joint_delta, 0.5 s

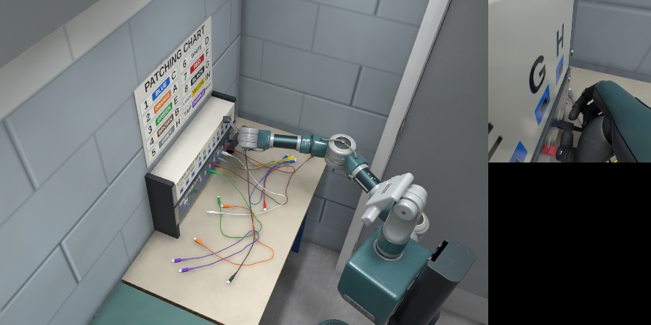R joints 95 20 -94 58 -131 80 -54, 792 -148 107, 49 16 -86, 29 -96 -2, 9, tips 18 30 106, 18 62 108, 6 46 62, -10 43 55, -22 42 50. Torso joints 540. Base. Camera -102 791 1345, 46 -52 -72, -72 -69 4

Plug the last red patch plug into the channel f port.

R528537507573511543510498t500501501i500501500m500498508r500498506l501498505 B500500500
